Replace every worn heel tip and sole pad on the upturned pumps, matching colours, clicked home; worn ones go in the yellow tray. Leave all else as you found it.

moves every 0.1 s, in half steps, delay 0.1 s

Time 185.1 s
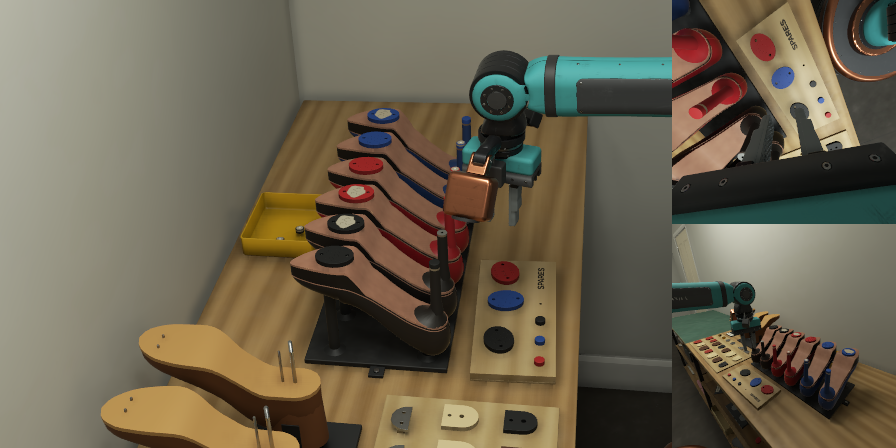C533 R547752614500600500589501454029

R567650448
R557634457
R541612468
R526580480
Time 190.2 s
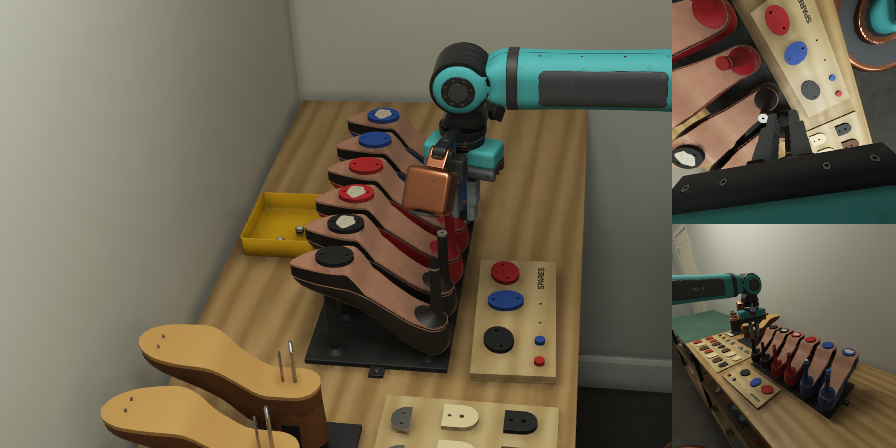C533 R529743611500600500589500455014

R474510505
hold
hold
hold
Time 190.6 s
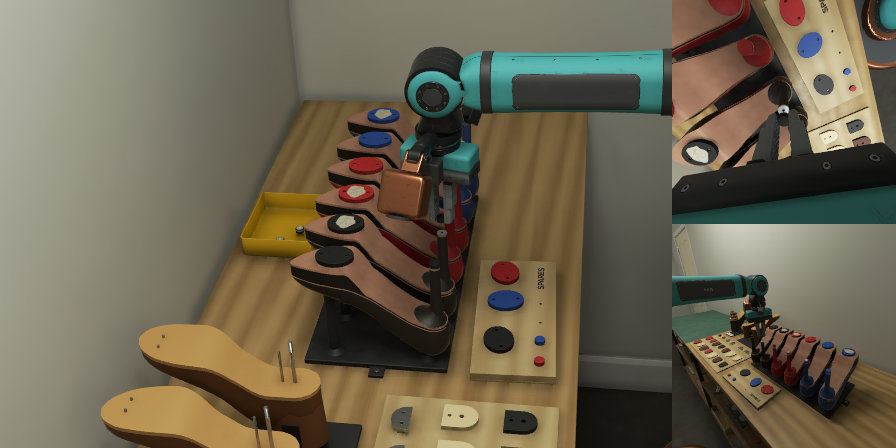C533 R522745612500600500589500455014

R500508500
R500516500
R500520500
R502518499
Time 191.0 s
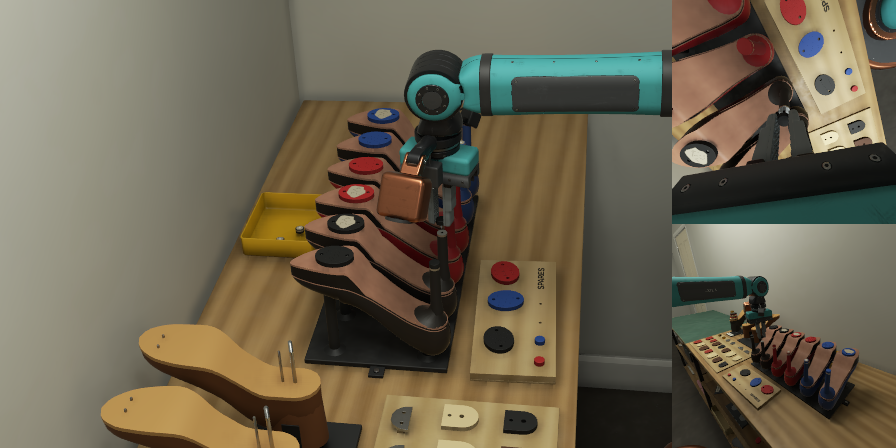C533 R522747612500600500589500455014

R502514499
R502510499
R502508499
hold
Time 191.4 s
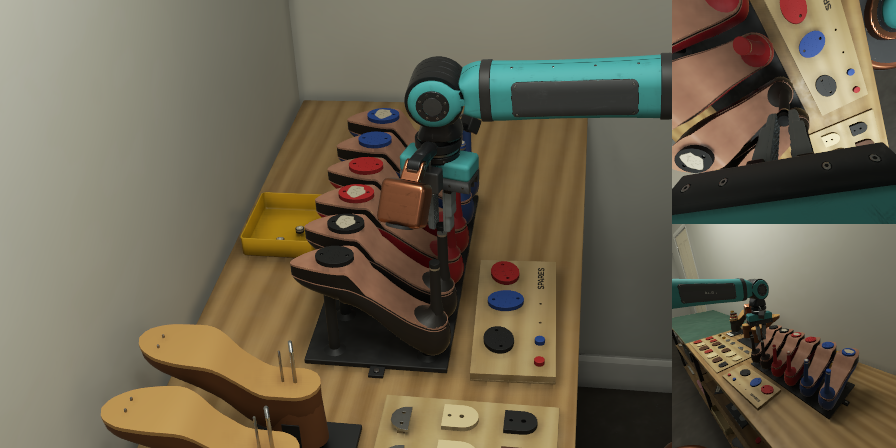C533 R522749612500600500589500455014

hold
hold
R502510499
R502518499
R502524499
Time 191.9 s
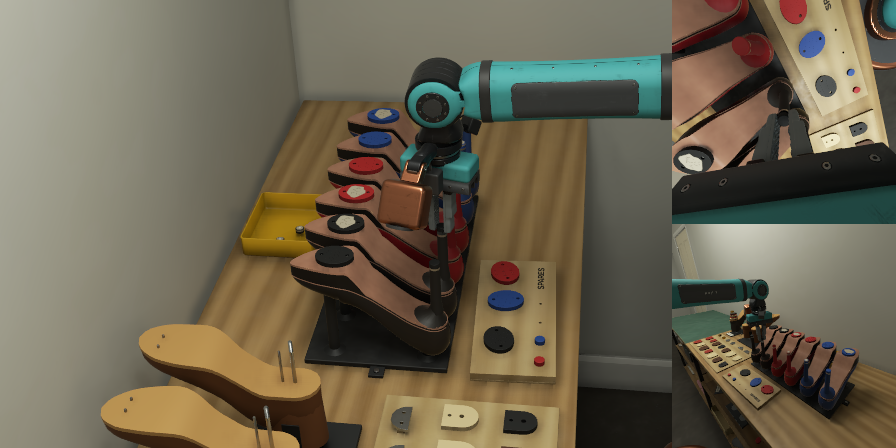C533 R522749612500600500589500455014

R502528499
hold
hold
R500510500
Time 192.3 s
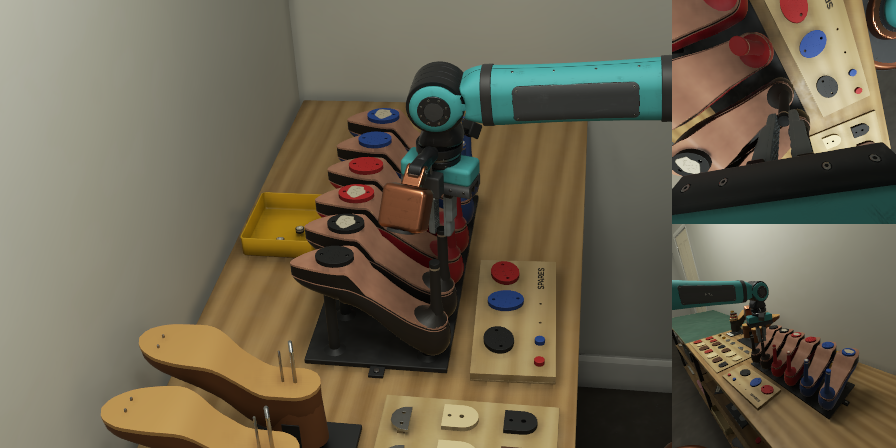C533 R522750612499600500589501455014

R500502500
R500498500
R502496499
R502494499
hold
hold
R502498499
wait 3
R502498499500500500512
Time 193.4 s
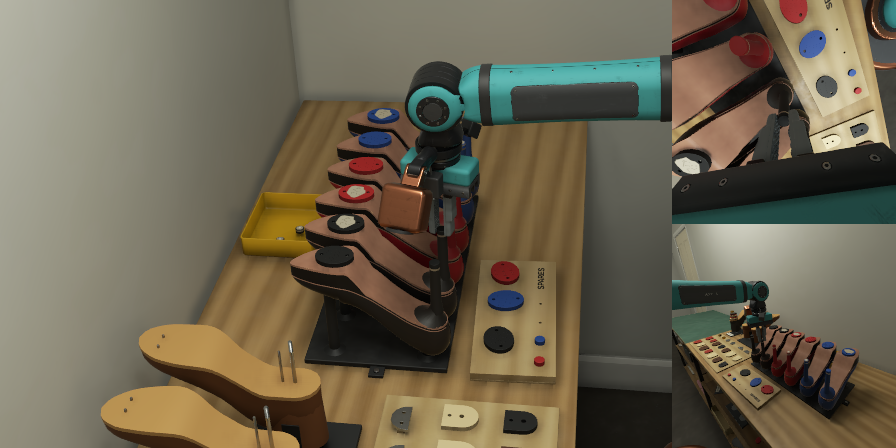C533 R522750612500600500589500455014

hold
R502496499
R502486499
R500474500
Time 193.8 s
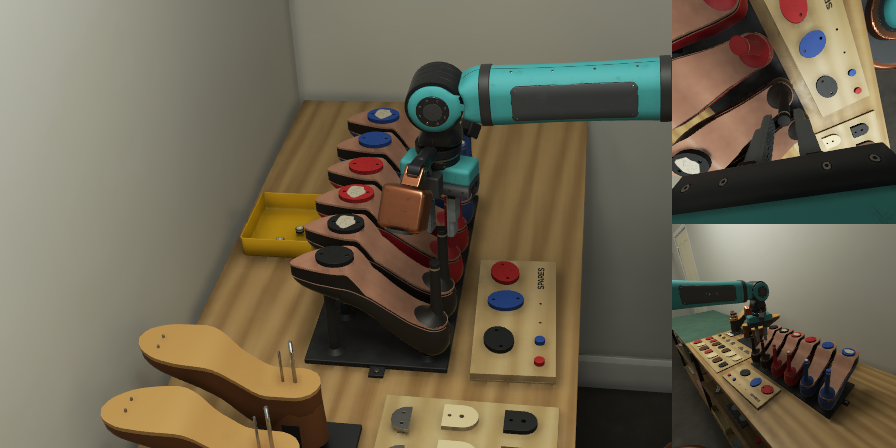C533 R522750612500600500589500455026

R484464502500496500500
R462460506500492500500
R427456514500486500500
R400454521500480500540
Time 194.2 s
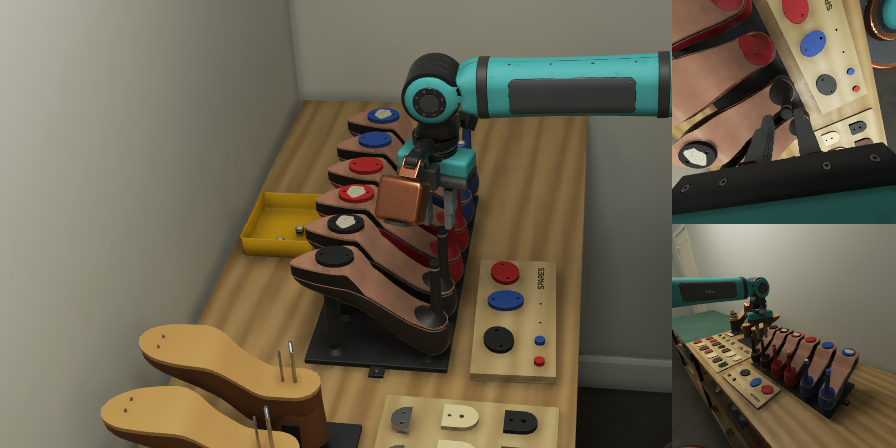C533 R519745612500600500590500457026

R376460526500476500540
R365470529500472500539
R369482528500474500500
R380494525500476500500
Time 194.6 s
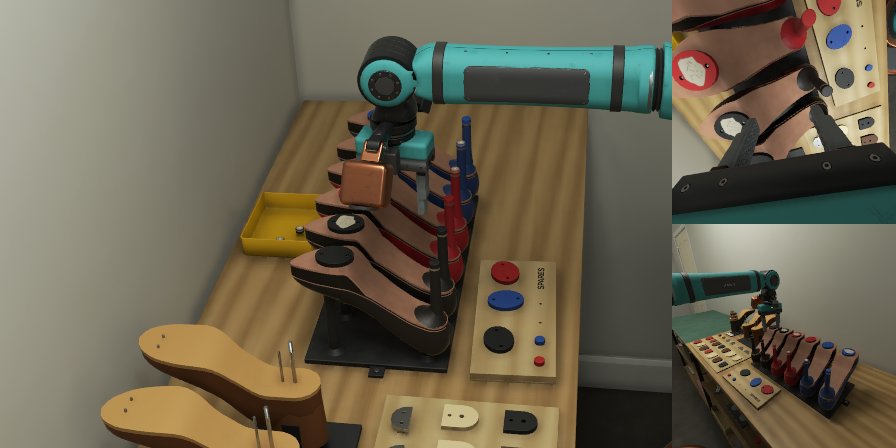C533 R500740616500600500595500468073

R410508519501482502500
R437522513501486502500
R465522508
hold
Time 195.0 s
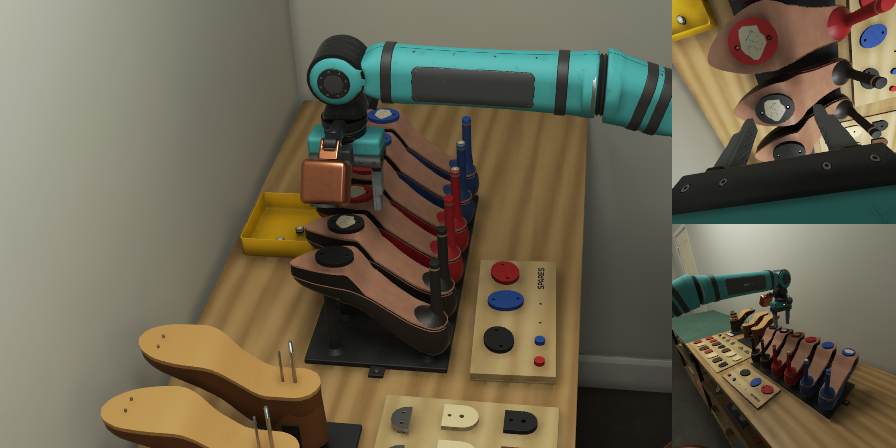C533 R486741619500600500598500478073

hold
R500500500
hold
hold
R502512499
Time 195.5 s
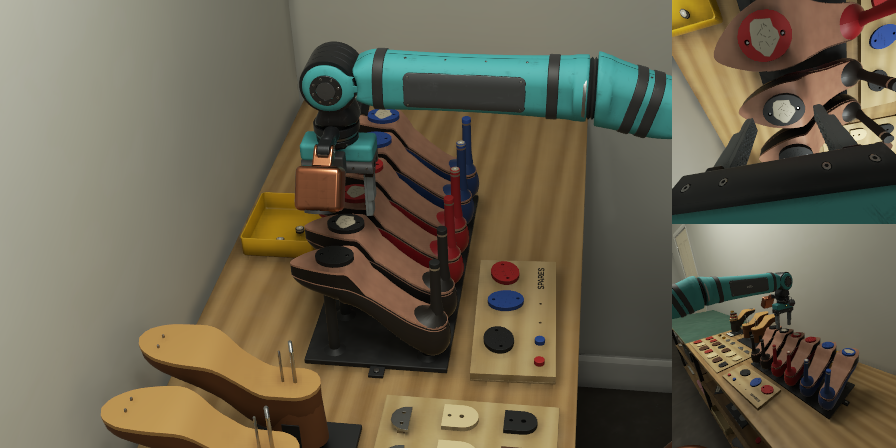C533 R484743620500600500598500479073

R502526499
R502534501
R502534501
R502524501
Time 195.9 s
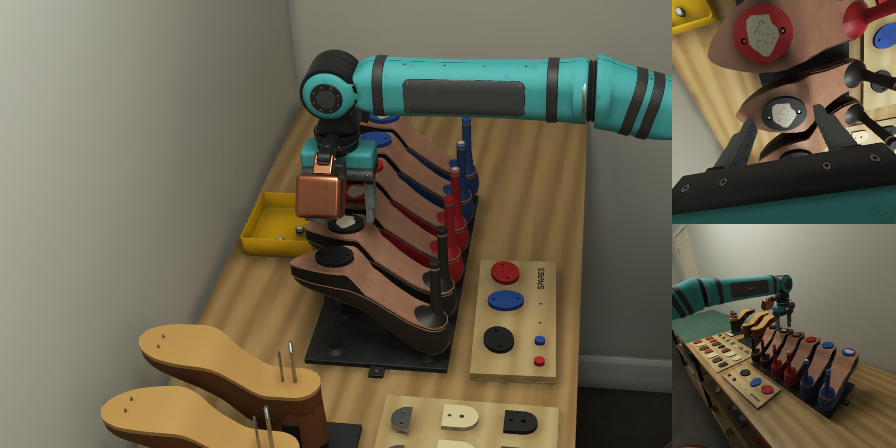C533 R484747620500600500598500479073

hold
hold
hold
R502498499500500500460
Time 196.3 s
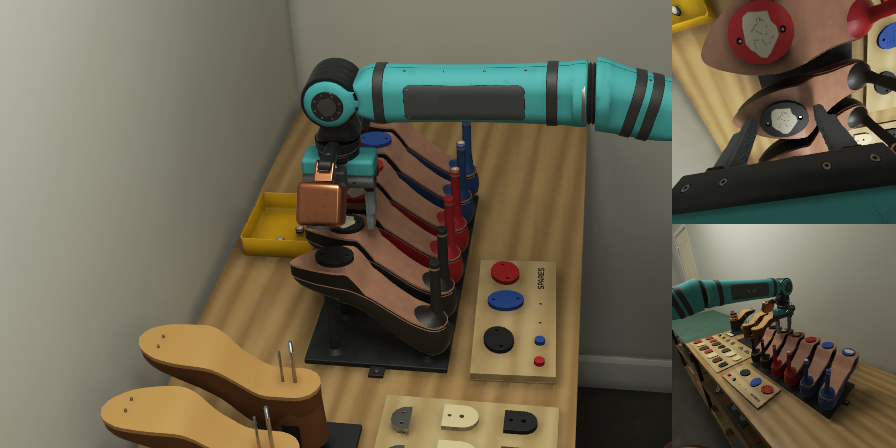C533 R484749620500600500598500479073

R502498499500500500460
R502498499500500500460
R502498499500500500490
R502496499500500500490
R502488499500500500490
R502480499
R502470499
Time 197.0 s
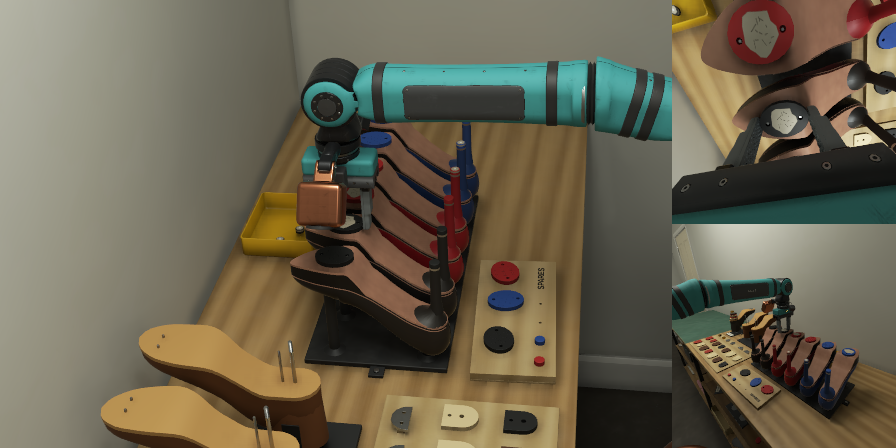C533 R484749620500600500598500479058

R502458499
R502462499
R502466499
R502474501
